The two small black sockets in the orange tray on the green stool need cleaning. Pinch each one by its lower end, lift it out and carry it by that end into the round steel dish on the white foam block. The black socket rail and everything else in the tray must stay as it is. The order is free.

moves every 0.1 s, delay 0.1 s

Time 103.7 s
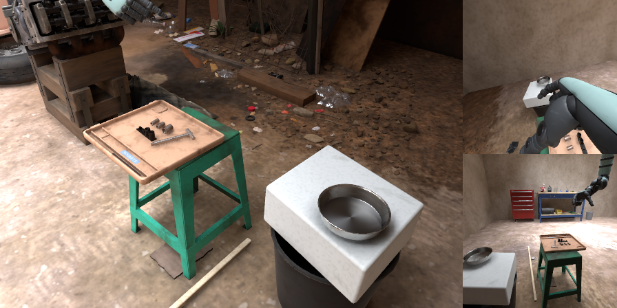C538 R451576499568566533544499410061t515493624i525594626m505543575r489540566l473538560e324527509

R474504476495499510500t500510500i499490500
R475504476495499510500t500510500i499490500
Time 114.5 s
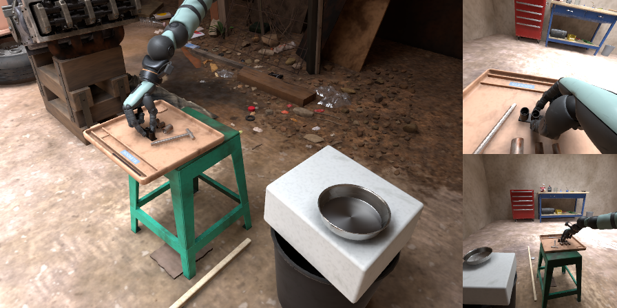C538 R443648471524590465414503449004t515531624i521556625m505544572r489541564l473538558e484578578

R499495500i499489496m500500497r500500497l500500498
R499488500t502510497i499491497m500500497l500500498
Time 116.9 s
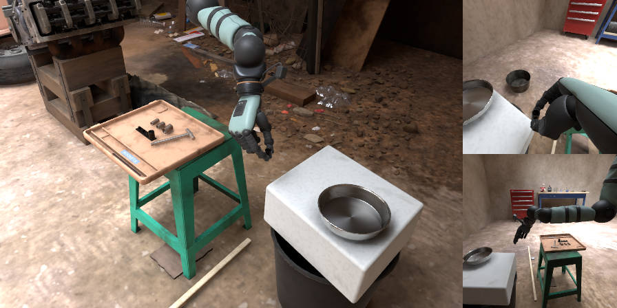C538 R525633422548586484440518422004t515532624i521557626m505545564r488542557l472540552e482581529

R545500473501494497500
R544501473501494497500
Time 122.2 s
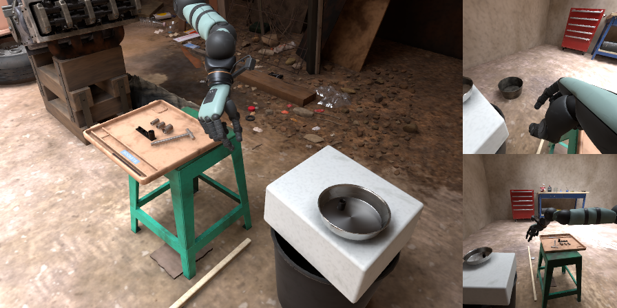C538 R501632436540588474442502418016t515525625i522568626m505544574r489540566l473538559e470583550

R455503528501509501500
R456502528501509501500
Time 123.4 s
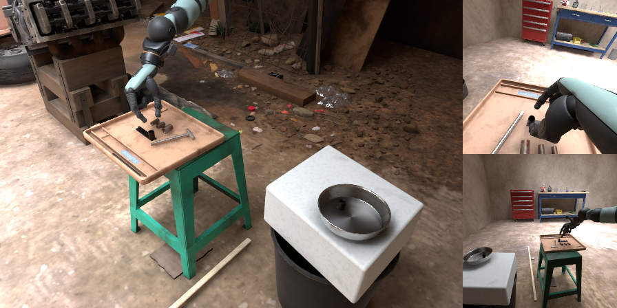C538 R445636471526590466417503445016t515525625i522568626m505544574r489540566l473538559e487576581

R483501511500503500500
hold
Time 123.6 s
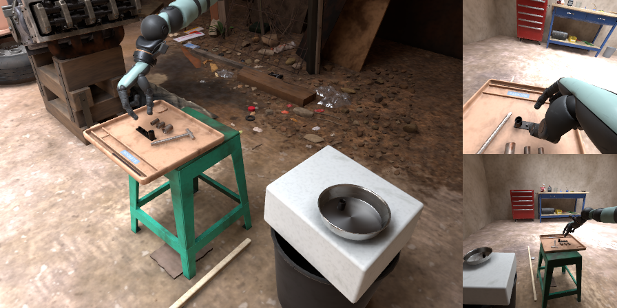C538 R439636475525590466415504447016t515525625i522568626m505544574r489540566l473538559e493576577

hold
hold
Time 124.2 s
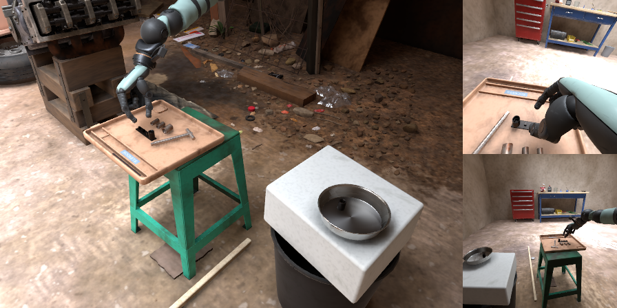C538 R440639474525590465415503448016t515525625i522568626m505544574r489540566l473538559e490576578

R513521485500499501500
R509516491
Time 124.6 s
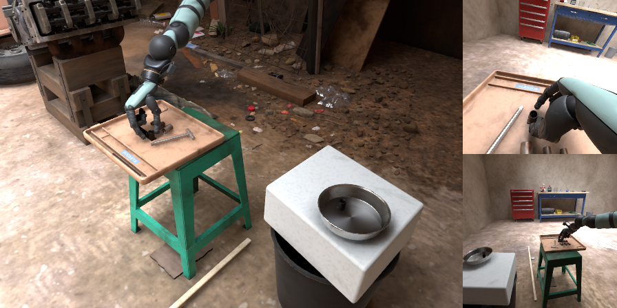C538 R446648467524591466416503446016t515525625i522568626m505544574r489540566l473538559e480578577

hold
Rt500501500i500499500
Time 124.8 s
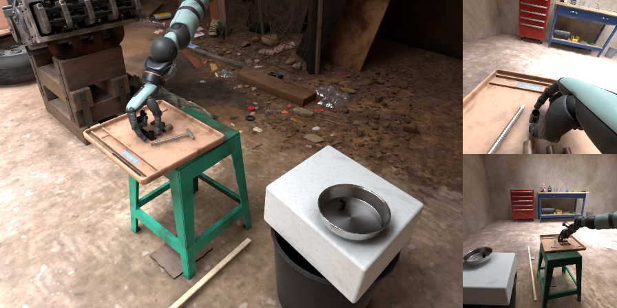C538 R446648467524591466416503446016t515525625i522568626m505544574r489540566l473538559e480578576

Rt500504500i500495500
Rt499505500i499494500
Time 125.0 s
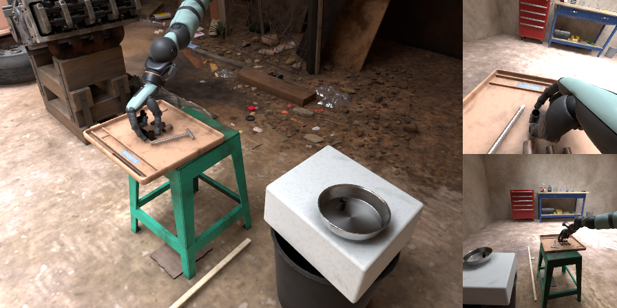C538 R446648467524591466416503446015t515525625i522567626m505544574r489540566l473538559e480578576

Rt499506500i499494500
Rt499506500i499494500
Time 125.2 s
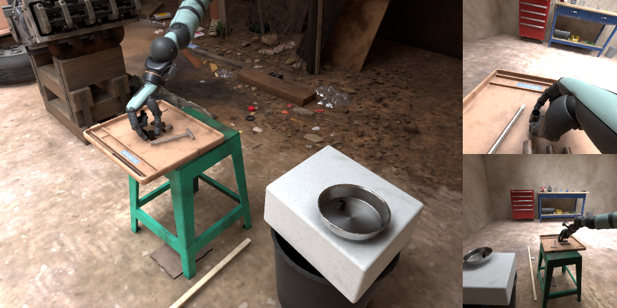C538 R446648467524591466416503446012t516527625i522564626m505544574r489540566l473538559e480578576

Rt499506500i499494500
Rt499507499i499493499
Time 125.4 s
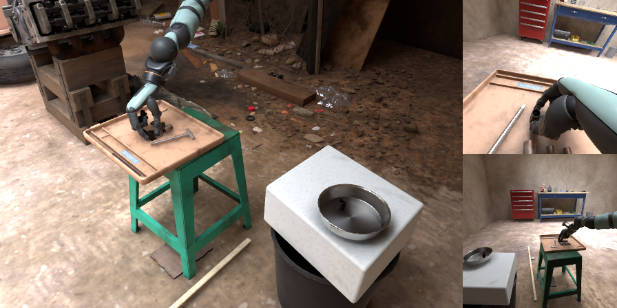C538 R446648467525591466416503446008t515529625i522560626m505544574r489540566l473538559e480578576

Rt500504499i500496499
Rt500509497i499493497m500500499r500500499l500500499
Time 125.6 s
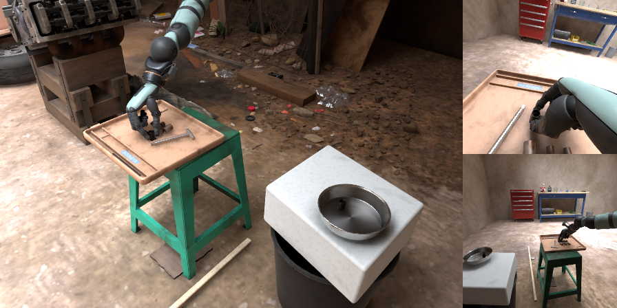C538 R446648467525591466416503446006t515530625i521558626m505544574r489540566l473538559e480578576

Rt501513496i499489496m500500497r500500497l500500497
Rt501514496i499488495
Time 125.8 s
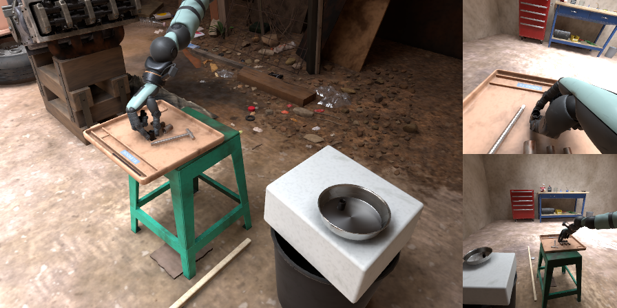C538 R446648467525591466416503447005t515531625i521558626m505544574r489540566l473538559e480578576

R499497500m500500497r500500497l500500498
R499491500m500500497r500500497l500500498
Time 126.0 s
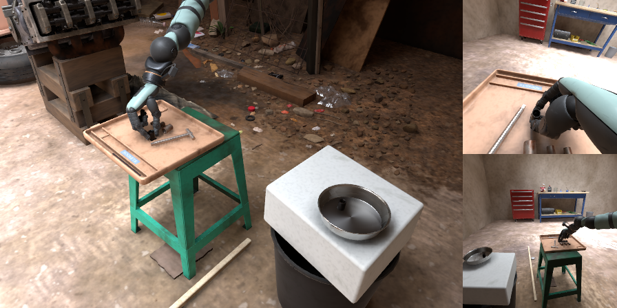C538 R446648467525591466416503447004t515532625i521557626m505544572r489540563l473538557e480578576

R500482500t502511497i499490496m500500497l500500498
R500476500t503507498i499494498m500500497r500500497l500500498
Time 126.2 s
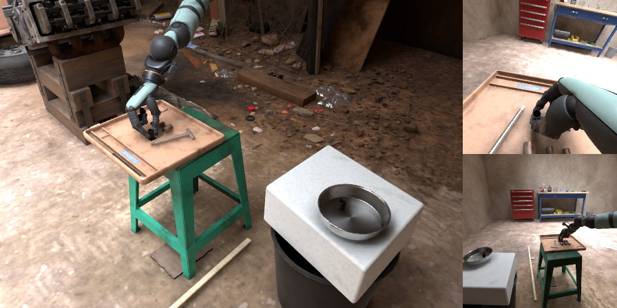C538 R446646467524591466416503447004t513532625i521557626m505544569r489540561l473538555e480578577

R506471497500499499500i499495498m500500497r500501498l500501498
R515468491500498499500
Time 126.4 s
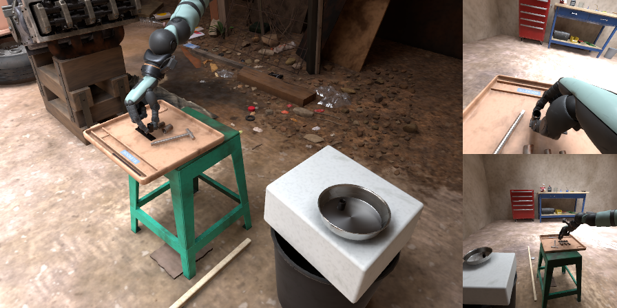C538 R446641467524591466416503447004t514532625i521557626m505544568r489540560l473538554e480578578

R526476483500496499500t502506499r500502500
R536490476501495498500r500501500
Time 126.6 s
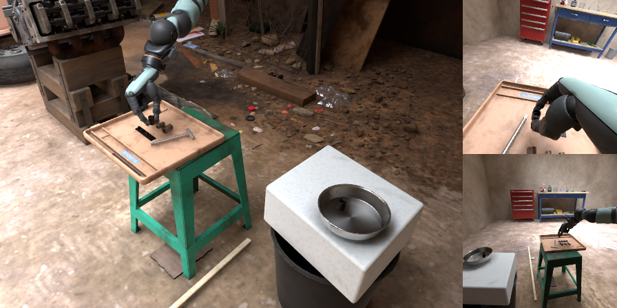C538 R449634465526591467416503445004t515532624i521558626m505544566r488541559l473539553e477578579

R542499472501494498500t502508498i499492497
R545500471501494498500t502507498i499494498
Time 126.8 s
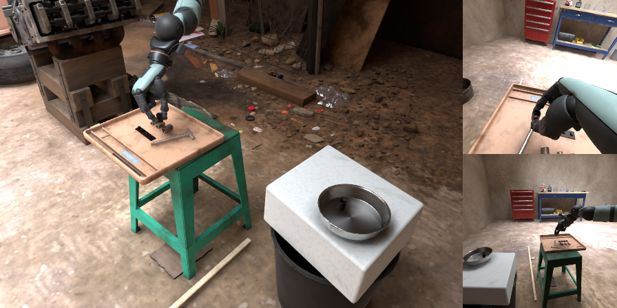C538 R457632461528591468418505442005t515531625i521558626m505544566r488542559l473539553e471579576

R546501472501494498500m500500501
R546501471501494497500l500500501
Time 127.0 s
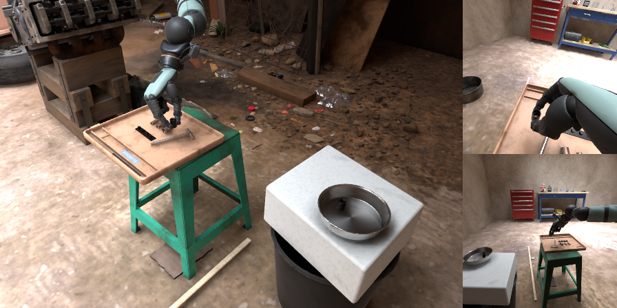C538 R467632454531590470421506439004t515532625i521558626m505544566r488542559l473539553e468581569

R545500471501493497500
R545500471500493498500t502507498i499492497
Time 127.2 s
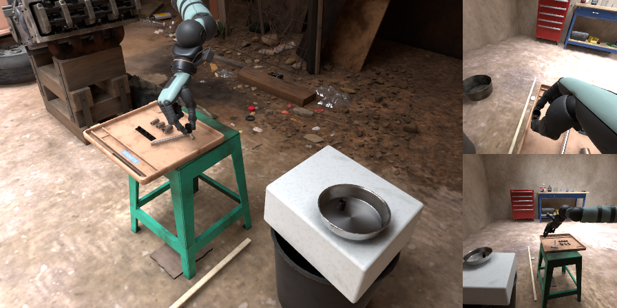C538 R477632448534590472424508435004t515532624i521558626m505544567r488542559l473539553e467582561

R545500472500494498500t502509498i499491497m500501499r500500499l500501499
R545500472501494497500t502508499i499492498m500501498
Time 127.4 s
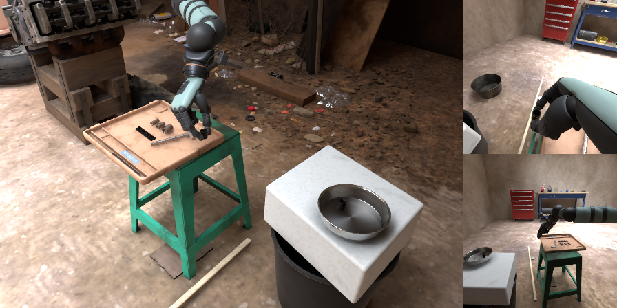C538 R487632441536589474428509431004t515532624i521558626m505544567r488542559l473539554e469583553

R544500472501494497500t502509498i499492497
R544500471501494498500t502510497i499490496m500500498r500501499l500500499
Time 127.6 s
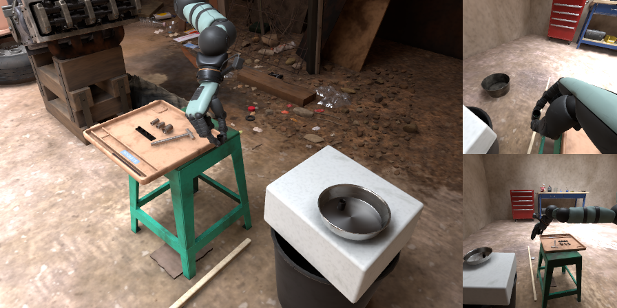C538 R497632435539589476431511428005t515532625i521558626m505544566r488542558l472539553e472583545

R545500472501493498500t502511497i499489496r500501498l500500498
R545500472501493498500t502512497i499488496
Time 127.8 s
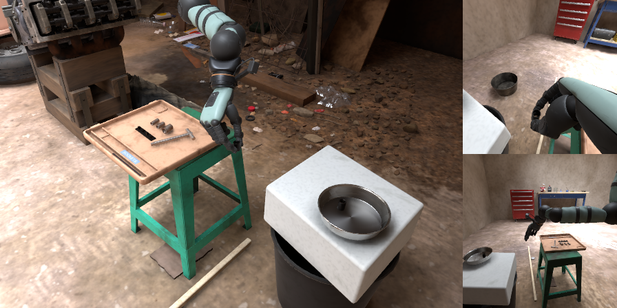C538 R507633429542588479435513425004t515532625i521558626m505545565r488542558l472540553e476583538

R544501472500494498500t503513496m500500499l500501499
R545500471500494497500
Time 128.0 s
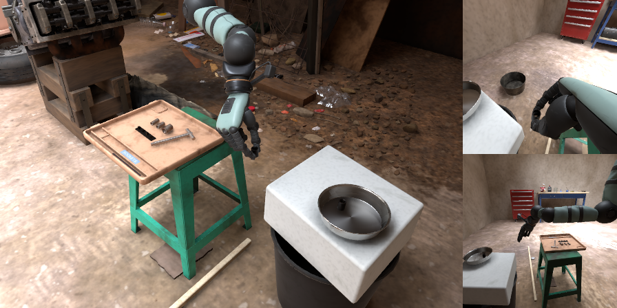C538 R517633422544588482439514422004t515532625i521557626m505544564r488543556l472540551e481581530

R546500471501494497500
R545500471501494498500
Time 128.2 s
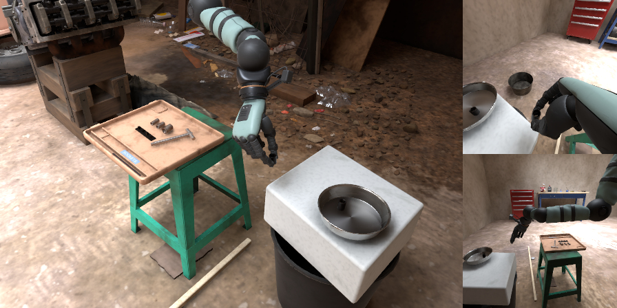C538 R527633416547587484443516419004t515532624i521558626m505545563r488543556l472540551e486579523

R543500472501494498500
R542500474500494498500
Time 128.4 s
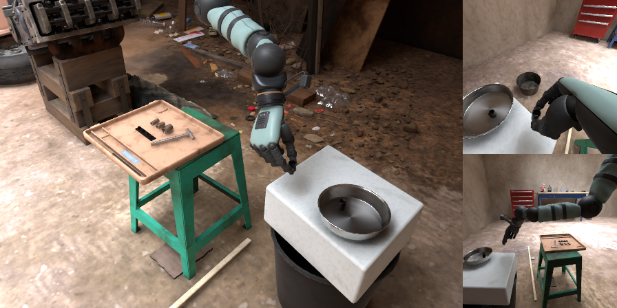C538 R537633410548586487447517417004t515532624i521558626m505544563r488543556l472540551e491575514

R536500478500495498500
R527500483500496498500
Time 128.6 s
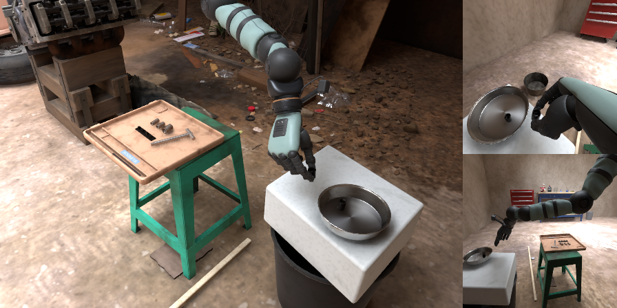C538 R547633404550586489451518415004t515532624i521558626m505544563r488543556l472540551e496570506

R515500490500497499500
hold
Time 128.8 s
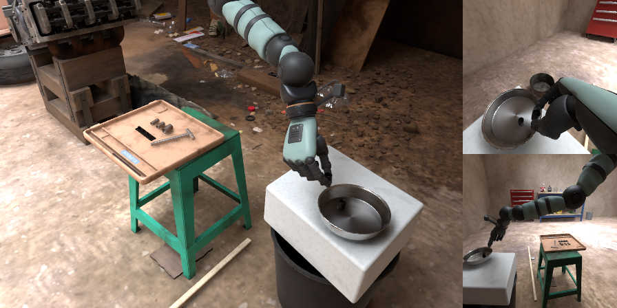C538 R554633400552585491454519413004t515532624i521558626m505544563r488543556l472540551e500566500

R500501500t503510497i499489496
Rt502506498i499492497
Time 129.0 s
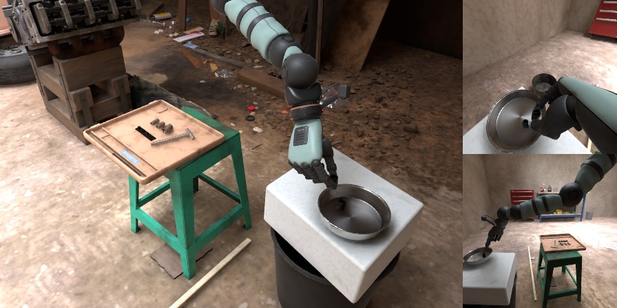C538 R555633399552585492455519413004t515532624i521558626m505544563r488543556l472540551e501564499

Rt502505499i499493498m500500501r500500501l500499501
R501504499m500500502r500499502l500499502
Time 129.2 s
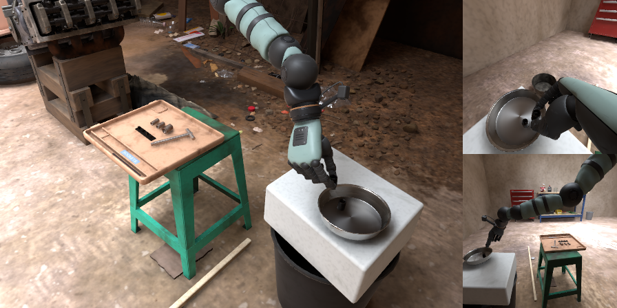C538 R555633399552585492455519413004t515532624i521558626m505544563r488543556l472540551e501564499

R502513497500501499500t502507499m500500503
R503519495r500499502
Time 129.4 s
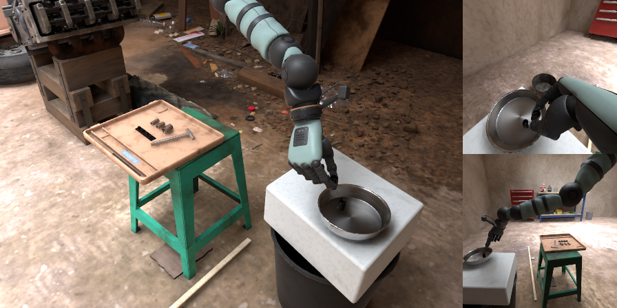C538 R555634399552585492455519413005t515531625i521557626m505544564r488542557l472540552e502564498

R502521495
R501520498t502508498i499493497
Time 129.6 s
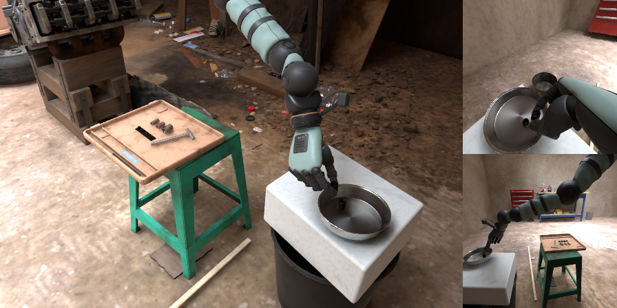C538 R556638398553584491455520413005t515531625i521558626m505544566r488542558l472540553e503561495

R500517500t502509497i499491496m500500499r500501499
R500511500t502508498i499493497
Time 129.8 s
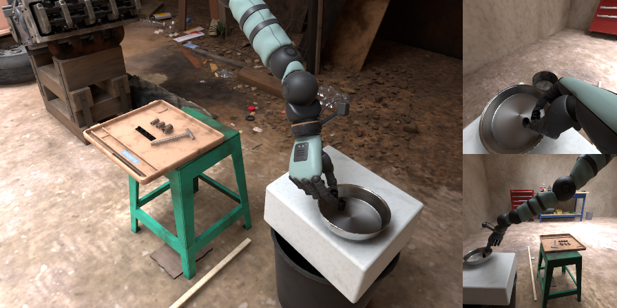C538 R556643397553584491455520413005t515531625i521558626m505545566r488541559l472540553e505557491

R500504499t502507498i499494498
Rm500500501r500500501
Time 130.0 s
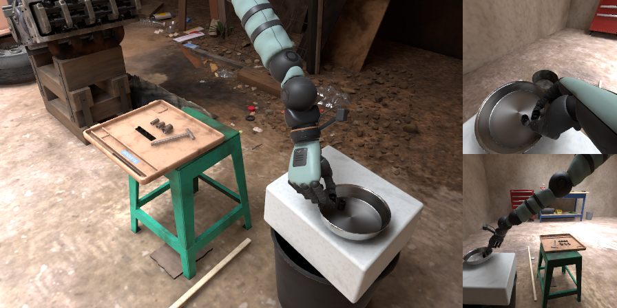C538 R556645397553584491455519413005t515531625i521557626m505545565r488542558l472540553e507553488

Rr500499501
R500500501l500499501
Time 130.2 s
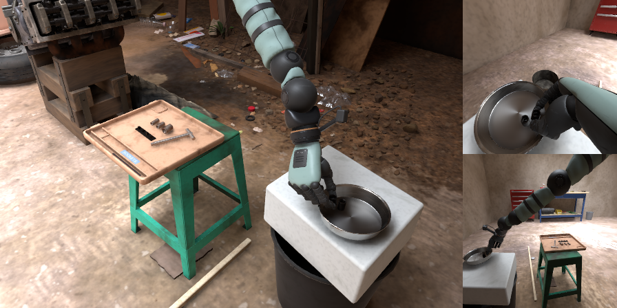C538 R556646397553584491455519413005t516531625i521558626m505544565r488542558l472540553e507553487

hold
hold
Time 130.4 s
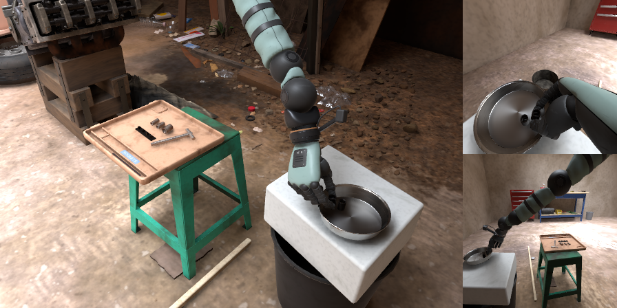C538 R556646397553584491455519413005t516532625i521558626m505544566r488541559l472539553e507553488

R500500500t501503499i500496499
R500499500t499500500i500499500l500501499
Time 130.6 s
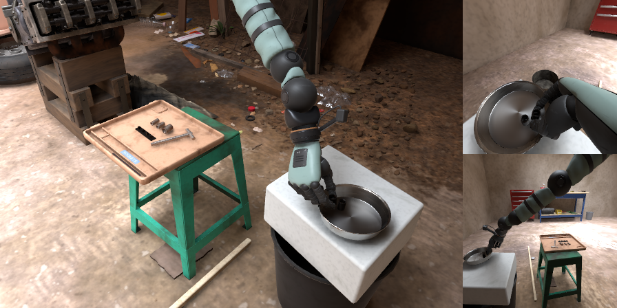C538 R556646397553584491455519413005t516532625i521558626m505545566r488541559l473539554e507553488

Rt500499500i500501500
R500497500
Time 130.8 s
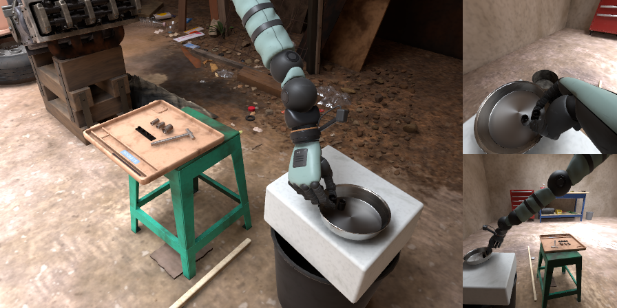C538 R556645397553584491455519413006t516531625i521559626m505545566r488541559l473539554e507553488

R500488500t501499500i500501500
R500479500i500501500
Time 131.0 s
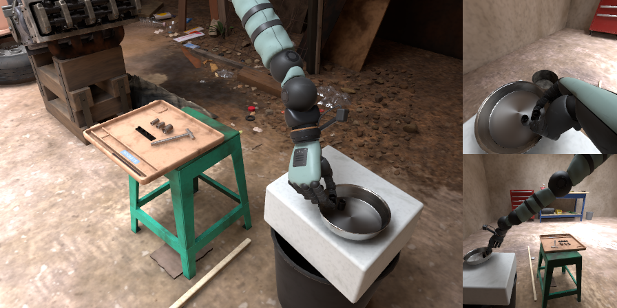C538 R556645397553584491455519413007t515530625i522560626m505545566r488541559l472540553e507554489

R498472504t500496500i500505500l500499501
R496468506t500493500i501509500m500499504r500499503l500499503
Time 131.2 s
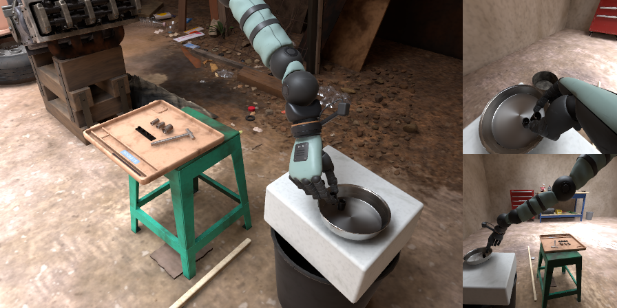C538 R556640397553585491455519413008t516529625i522560626m505545566r488541559l472540553e504559493

R491471516t499490500i501511500m500499505r500499505l500499504
R486476525t499490500i501511500m500500505r500499505l500499504
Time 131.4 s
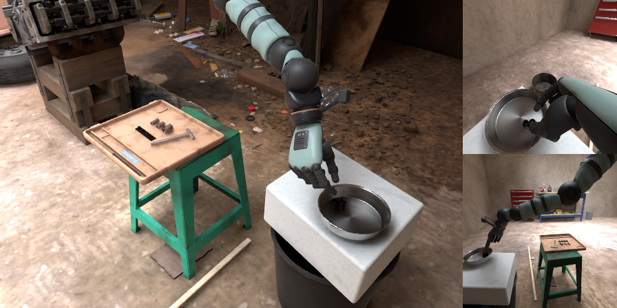C538 R555633398553585491455519413013t516526625i522565626m505544567r488541560l473539554e501564498

R481480534t499490500i501510500m500500504r500500504l500499503
R478481538t500494500
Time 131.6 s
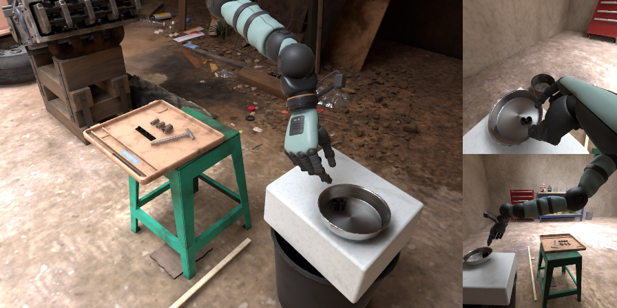C538 R552628404553585491455519413023t515520625i523572626m505544571r489540564l473538557e498570506

R479483536l500500501
R483487529m500500501l500500501
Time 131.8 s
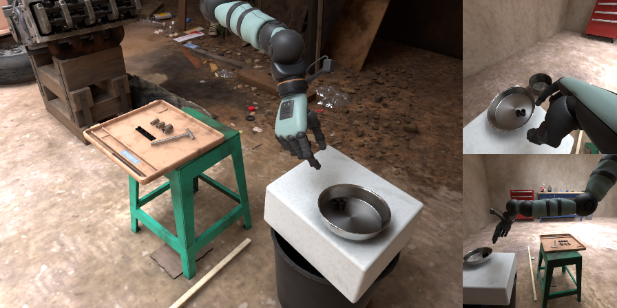C538 R547623412553585491455519413031t515514625i523577626m505544573r489540565l473538558e493575514

R490492518
R496497507
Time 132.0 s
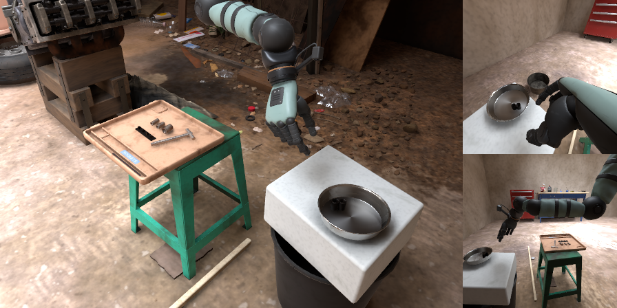C538 R543620419553584491455519413032t515514625i523578626m505543574r489540566l473538559e489578521

hold
Rt500501500
